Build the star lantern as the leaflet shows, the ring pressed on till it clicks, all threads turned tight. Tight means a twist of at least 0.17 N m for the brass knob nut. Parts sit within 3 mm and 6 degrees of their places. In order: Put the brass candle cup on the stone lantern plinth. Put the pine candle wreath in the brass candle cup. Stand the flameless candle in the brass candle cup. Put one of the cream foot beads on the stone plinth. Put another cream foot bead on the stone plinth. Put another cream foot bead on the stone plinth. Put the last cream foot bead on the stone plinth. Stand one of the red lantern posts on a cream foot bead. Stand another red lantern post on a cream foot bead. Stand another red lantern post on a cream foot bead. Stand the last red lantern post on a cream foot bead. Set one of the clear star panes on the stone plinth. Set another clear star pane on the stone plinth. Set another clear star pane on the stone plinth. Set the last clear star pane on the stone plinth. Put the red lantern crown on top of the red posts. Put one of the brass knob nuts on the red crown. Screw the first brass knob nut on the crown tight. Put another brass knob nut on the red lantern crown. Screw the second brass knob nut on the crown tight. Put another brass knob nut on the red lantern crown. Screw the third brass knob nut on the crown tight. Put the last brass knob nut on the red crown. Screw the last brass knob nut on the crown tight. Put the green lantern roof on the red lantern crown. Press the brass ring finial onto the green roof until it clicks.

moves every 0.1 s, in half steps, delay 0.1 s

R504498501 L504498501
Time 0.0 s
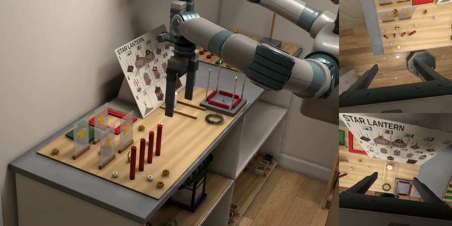C528 R524695778500600500545500589128e601643812 L522693624500600500544500590128e574626556

L504496501
R504500501e497500498 L503490500e496488505
Re496496499 L503480500e496480505
Re496490502 L502470501e496468505
Re496486505 L503462502e495462504
R502500501e496484505 L504456501e495454504
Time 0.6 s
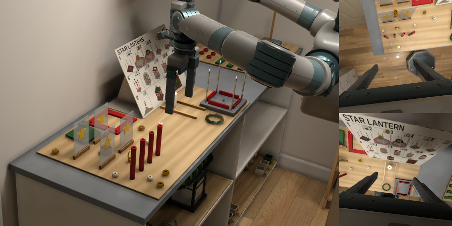C528 R524695778500600500545500590128e601641813 L522689624500600500544500590128e574622556

Re496482505 L504450501e496450502
Re496480505 L504448501e498446503
Re498480503 L503448500e496446505
R504498501e498480503 L503450500e496448505
R504498501e498482503 L503454500e496452505
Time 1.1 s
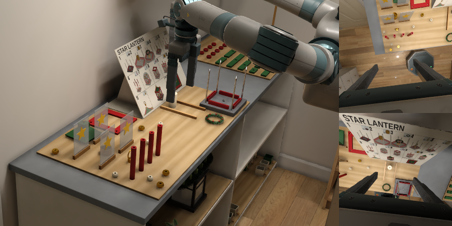C528 R524695778500600500545500589128e601637814 L522679624500600500544500590128e574612556

Re497484500 L504460501e496458505
Re497488500 L503468502e496468505
R504496501 L504478501e496478505
hold
L503492500
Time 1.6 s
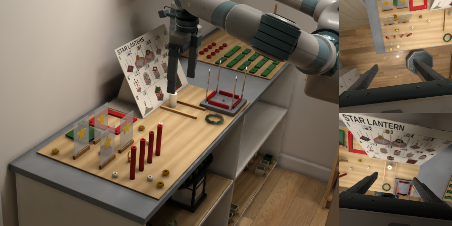C528 R524695778500600500545500590128e601634815 L522673624500600500544500590128e574606556

hold
R502498501
hold
hold
hold
B500502500
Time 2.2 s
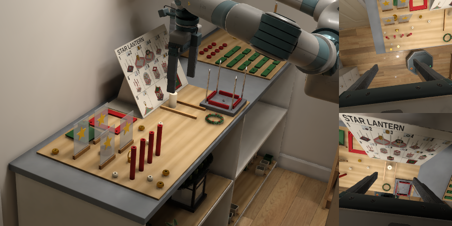C528 R524695778500600500545500589128e601634815 L522673624500600500544500590128e574606556

B500508501
B500516502
B500525502
B500532503
B500539504
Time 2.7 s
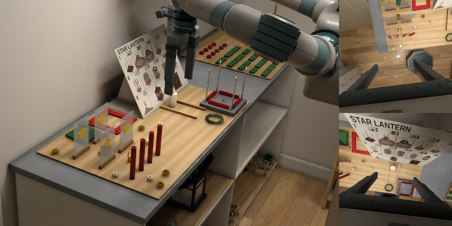C528 R520695769500600500544500590128e596634806 L519673616500600500544500590128e570606547

L502500497 B500545505
B501551505
B501555505
B500559505
B500563506
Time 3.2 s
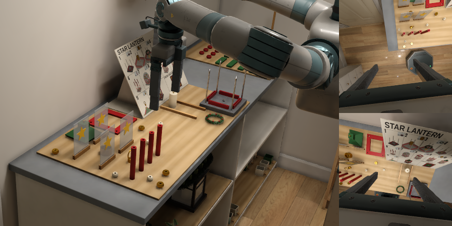C528 R506695742500600500542500591128e582634780 L508673588500600500542500591128e561606521

B500566507
B500568507
B500569506
B500569506
B500567507
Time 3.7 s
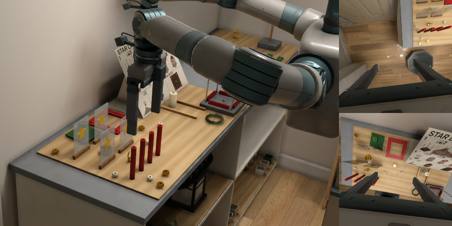C528 R489695706500600500540500592128e564634746 L495673552500600500540500592128e549606487

B500565507
B501562506
B501558505
B500554505
B500549505
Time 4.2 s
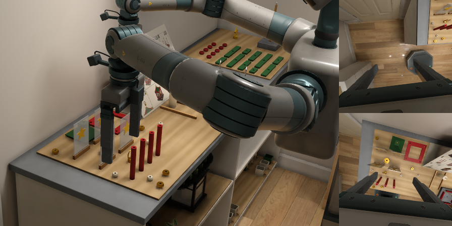C528 R474695673500600500538500592128e549634716 L483673520500600500538500592128e539605456

B500543505
B500536504
B500529503
B500522502
B500514501
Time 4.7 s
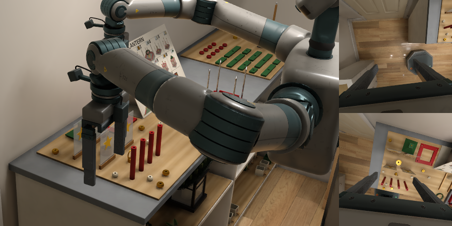C528 R466695654500600500537500593128e540634698 L477673502500600500537500593128e534605438

hold
hold
hold
R499502517500508500500 B500500500
R491514528500514500460
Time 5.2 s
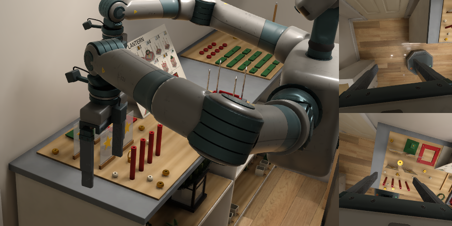C528 R466695655500600500538500593128e540634697 L477673501500600500537500593128e534605437

R484552543500522500460
R483596551500524500460
R489632547500522500460
R496650535
R499654517500508503500
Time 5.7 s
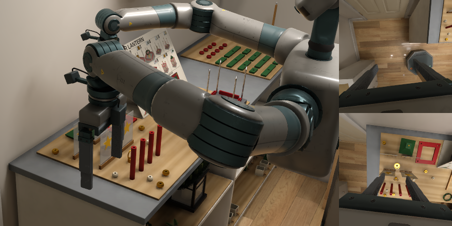C528 R463714663501600500551500586058e540645699 L477673500500600500537500593128e534606436

R502654507
R502650501
R503640500
R503614500
R504580501
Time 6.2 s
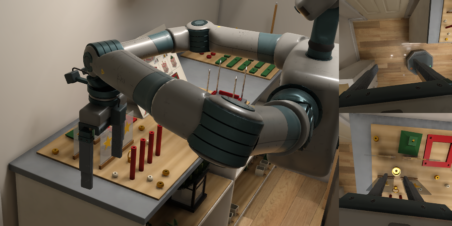C528 R463745663500600500552500585058e540662697 L477673500500600500537500593128e534606436

R503544502
hold
hold
R503498500
hold
hold
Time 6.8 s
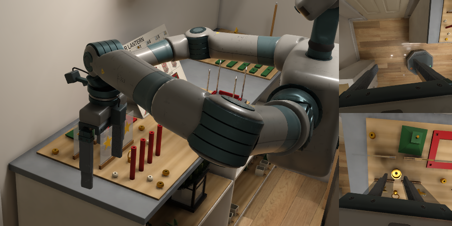C528 R463750663500600500552500585058e540665696 L477673500500600500537500593128e534606436

hold
hold
hold
R504496501
hold
R504496501
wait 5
R504520505
R503542510498500499500
R503562510
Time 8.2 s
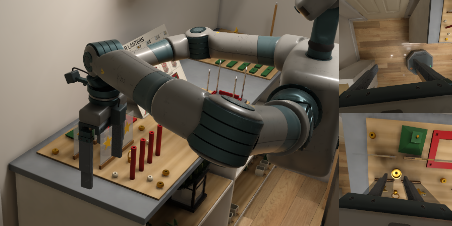C528 R463752664500600500552500585058e540666696 L477673500500600500537500593128e534606436

R502564507
R503554502
R503538502
R503520502
hold
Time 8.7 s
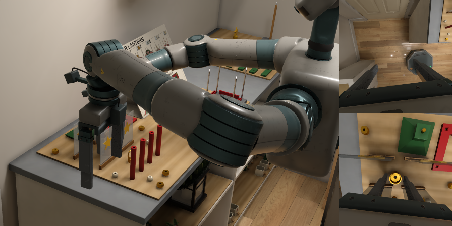C528 R463763665501600499552500585058e540672694 L477673500500600500537500593128e534606436

hold
hold
R503498500500500500480
hold
hold
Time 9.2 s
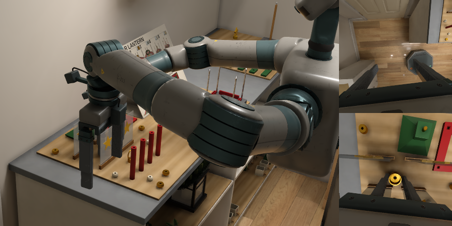C528 R463764665501600500552500585041e540673693 L477673500500600500537500593128e534606436

R502498501
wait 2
R502466501
R502432501
R502384501
R504354501
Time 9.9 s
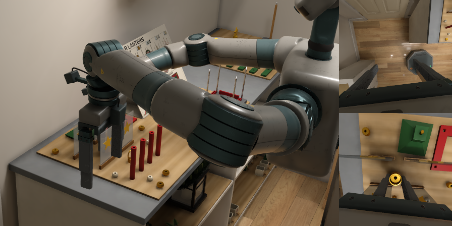C528 R463755665500600500552500585041e540668696 L477673500500600500537500593128e534606436

R504334501
R508332503
R525352517
R550382537500504500500
R584432565500508500500e567456580
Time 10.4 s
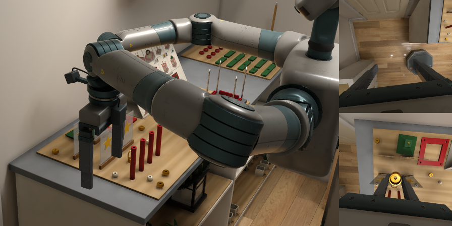C528 R466724667500600500552500585041e543651703 L477673500500600500537500593128e534606436

R612476587500512500500
R629508601498512499500
R637518604498514499500
R637522604500514497500
R637524604500514497500
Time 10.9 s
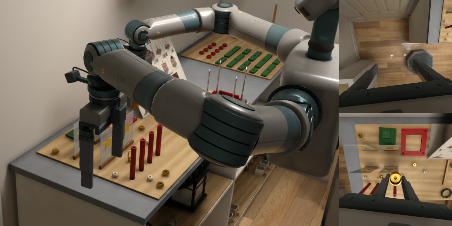C528 R490723686499600500560501580041e567649724 L477673501500600500537500593128e534606436

R635524603500512497500
R636522606498514499500
R634522604498514499500
R636522606498514499500e644500546
R633522606501512498500
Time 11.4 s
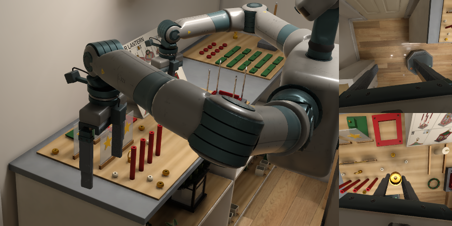C528 R517728708500600499567501574041e597651738 L477673501500600500537500593128e534606436

R632520608501512498500
R628520609501514498500
R626522611500514500500
R621522615500514500500
R619524618500514500500
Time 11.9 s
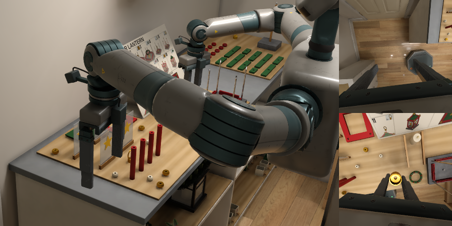C528 R543733731500600499574501567041e627652742 L477673501500600500537500593128e534606437

R614524624501514498500
R609524628501514498500
R602526633501512498500
R594526636500512500500
R590532638500512500500e536494495
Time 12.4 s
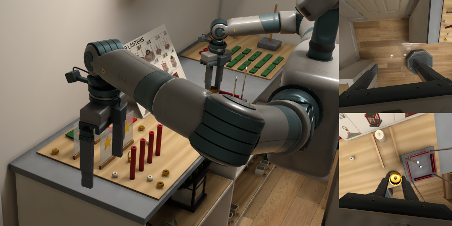C528 R565739757500600498580501560041e646652740 L477673501500600500537500593128e534606437

R582538632502512501500
R564554603503510500500
R541564565
R519556530
R508540509503502500500
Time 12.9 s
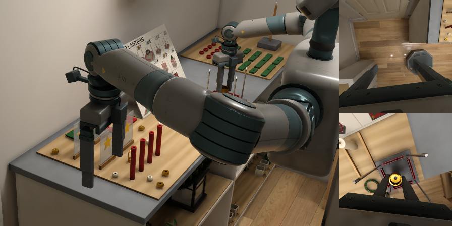C528 R577750777500600498583501555041e647653739 L477673501500600500537500593128e533605437

R503524500
R501516498
hold
R501504498
hold
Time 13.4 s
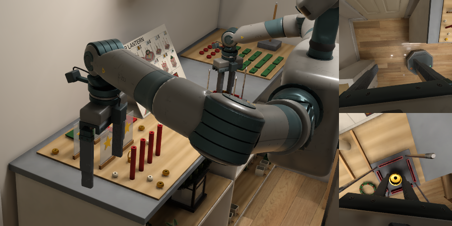C528 R578754777500600499584500555041e646653740 L477673501500600500537500593128e533605437

R500498497
hold
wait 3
R499496494
hold
hold
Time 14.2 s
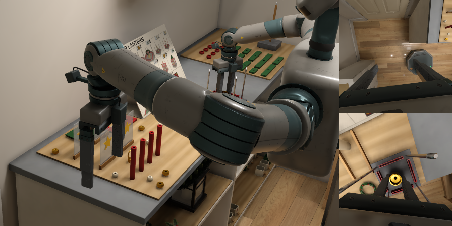C528 R577754777500600499584500555041e646654740 L477673501500600500537500593128e533605437

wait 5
R504498501
R508498503
R509500505
R508500506
hold
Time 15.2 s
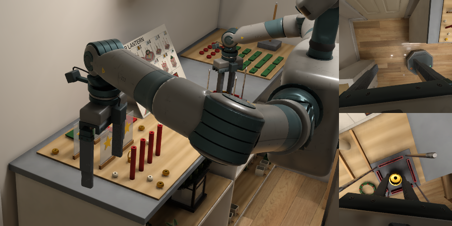C528 R578754778500600499584500555041e646654739 L477673501500600500537500593128e533605437

hold
R501502498
R501506498
R501508498
R501510498
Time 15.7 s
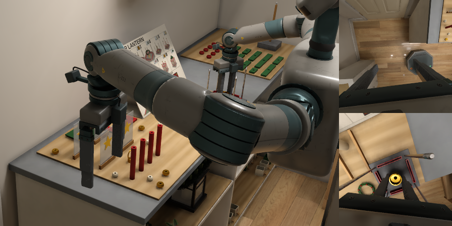C528 R578755778500600499584500554041e646654740 L477673501500600500537500593128e533605437

R501512498
R502514497
R501510498
hold
hold
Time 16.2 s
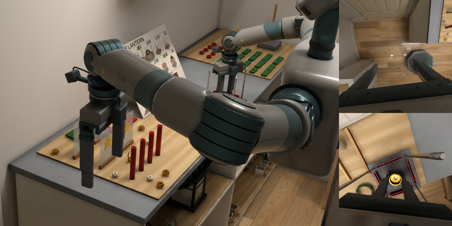C528 R578758778500600499584500555041e645655740 L477673501500600500537500593128e533605437

hold
hold
R503500500500500500510
R503500500500500500509
hold
hold
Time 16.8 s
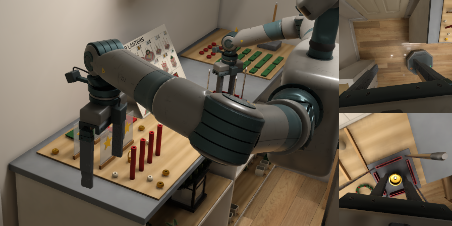C528 R579759778500600499584500555050e645655740 L477673501500600500537500593128e533605437

R502480497
R501448498
R498406496
R496368492
R487354472500504500500
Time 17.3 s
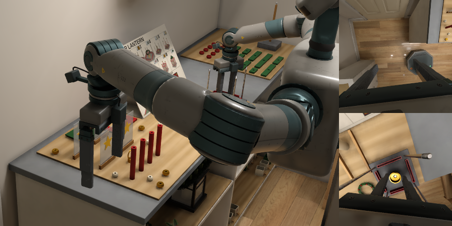C528 R578750778500600499584500555050e649652739 L477673501500600500537500593128e533605437

R468362440500510500500
R448392407500516500540
R431426378500522500540
R421458360498524499535
R419480351498526499500e447498512
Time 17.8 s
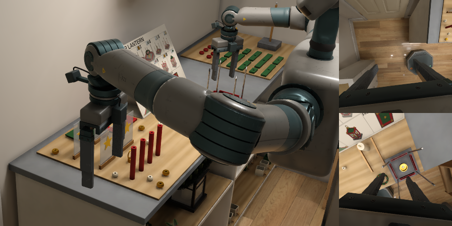C528 R569726763500600500589500546097e650649739 L477673501500600500537500593128e533605437

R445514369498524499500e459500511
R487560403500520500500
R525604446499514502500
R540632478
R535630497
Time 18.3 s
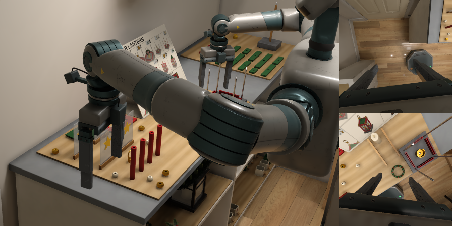C528 R563735742500600501594499533097e647651740 L477673501500600500537500593128e533605437

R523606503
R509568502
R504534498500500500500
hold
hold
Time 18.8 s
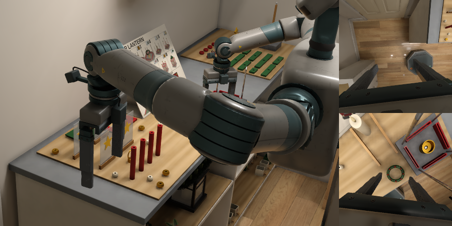C528 R566753742500600500595500532097e645654740 L477673501500600500537500593128e533605437

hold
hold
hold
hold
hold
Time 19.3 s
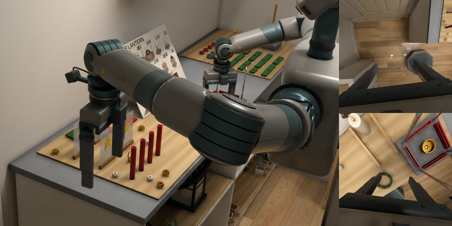C528 R567753742500600500595500532097e645654740 L477673501500600500537500593128e533605437

hold
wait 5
R492500484
R481500465
R467500444
R460498434
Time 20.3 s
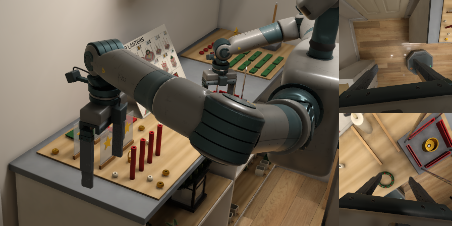C528 R564753738500600500595500532097e643655740 L477673501500600500537500593128e533605437

R465498440e455504506
R476498453
R488498473
hold
hold
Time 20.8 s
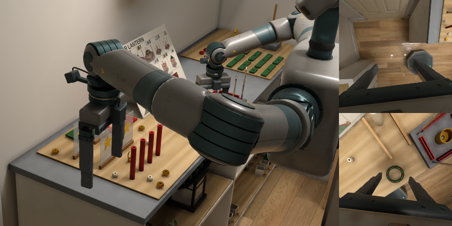C528 R559753729500600500595500532097e637655741 L477673501500600500537500593128e533605437

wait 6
R503500500
hold
hold
R501518498
R501538498502500501500
R501554498
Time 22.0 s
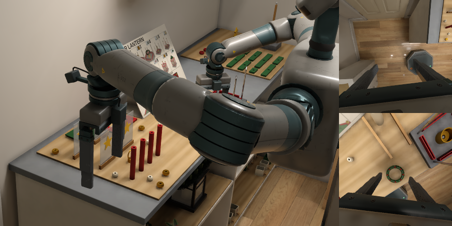C528 R559755729500600500595500532097e636656741 L477673501500600500537500593128e533605437

R501554498
R500544500
R500532500
R501518498
hold
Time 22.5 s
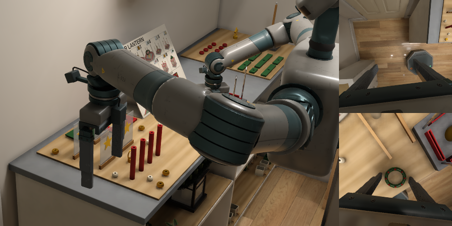C528 R559765729500600500595500532097e634659741 L477673501500600500537500593128e533605437

hold
hold
R503498500500500500478
hold
hold
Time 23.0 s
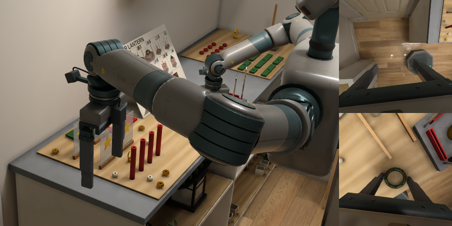C528 R559765729500600500595500532080e634659741 L477673501500600500537500593128e533605437

hold
hold
R500498500500500500494
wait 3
R501466498
R501430498
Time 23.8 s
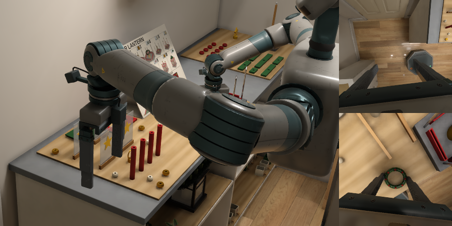C528 R559765729500600500595500532080e634659741 L477673501500600500537500593128e533605437

R501384498
R503354500
R503336502
R507332511
R519346538
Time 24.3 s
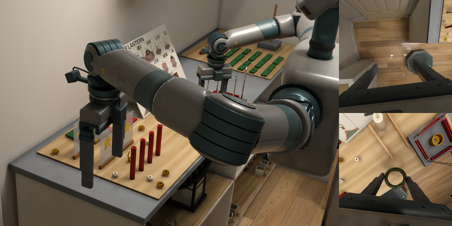C528 R559736729499600501595501532080e642652740 L477673501500600500537500593128e533605437

R533364571
R549400609501502498500
R558430634
R564454649
R568466654
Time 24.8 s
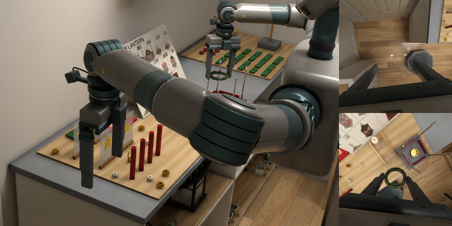C528 R568716751500600500595500532080e652648738 L477673501500600500537500593128e533605437

R568472654
R565488647
R548540608503502500500
R528600565
R512646527
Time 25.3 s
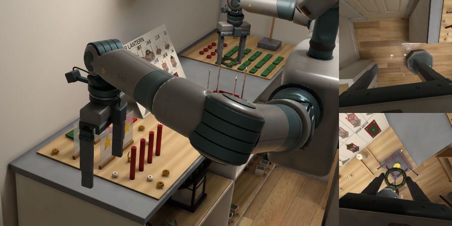C528 R579719777500600500595500531080e654648738 L477673501500600500537500593128e533605437

R504662508
R503648500e472518506 Le496498505
R502622497
R501582498
R502550497
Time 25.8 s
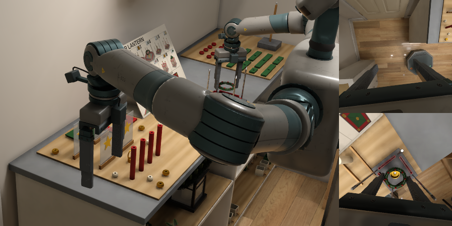C528 R579747778500600501595500531080e650652739 L477673501500600500537500593128e533605437

R504530498
R501518498
hold
R501504498
hold
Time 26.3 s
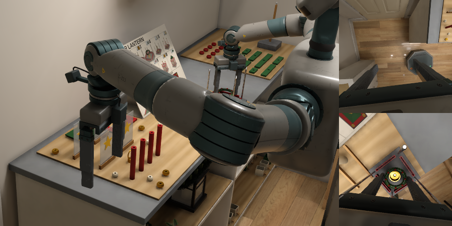C528 R579752778500600501595500531080e648653739 L477673501500600500537500593128e533606437

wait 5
R498498499
R497498498
hold
R498500499
R500502500
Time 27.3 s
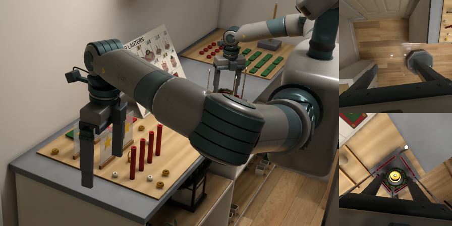C528 R579752778500600501595500531080e648653739 L477673501500600500537500593128e533605437

R501506498
R501510498
R501514498
R501522498499500502500
R501530498
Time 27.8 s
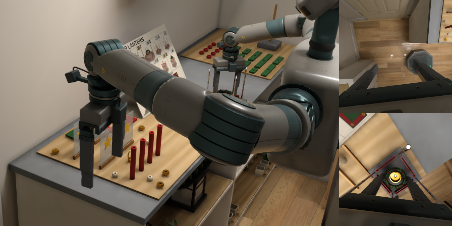C528 R578754778500600501595500531080e647653739 L477673501500600500537500593128e533606437

R501532498
R501526498
R501514498
R501506498
hold
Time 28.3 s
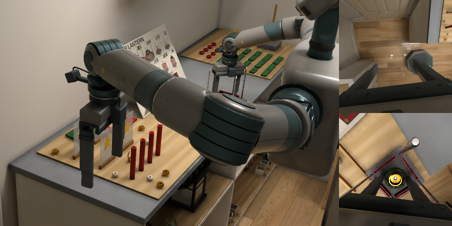C528 R579760778499600500595500531080e645655740 L477673501500600500537500593128e533606437

hold
R501498498500500500510
R501498498500500500509
hold
hold
R501480498
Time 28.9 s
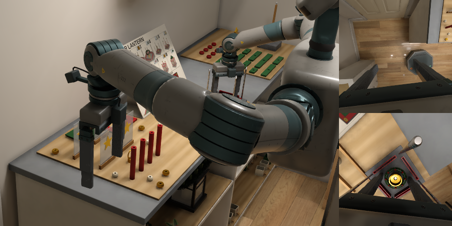C528 R579760778500600500595500531089e645655740 L477673501500600500537500593128e533606437

R501450498
R501408498
R501370498
R501342498
R501330498
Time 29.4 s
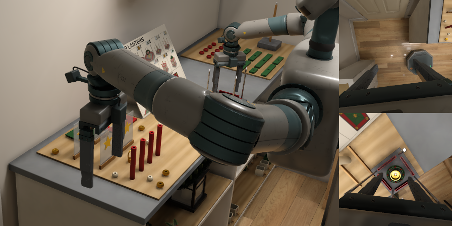C528 R578741778499600501595501531089e651651739 L477673501500600500537500593128e533606437

R495330496
R485336493498500499500
R451368488498500499461
R404422476e415484518 Le499498502
R363470467498498499500
